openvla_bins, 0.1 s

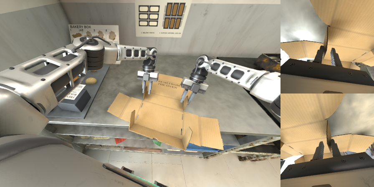R 246 42 520, -23 87 44, 94 32 -15, 24. L 39 -12 569, -5 91 40, 94 18 -28, 24. Base. Head 19 49. Camera 479, 0 -66 -75

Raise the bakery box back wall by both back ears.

130 128 128 117 130 126 46 126 127 129 122 122 134 48 128 128 128 128 128
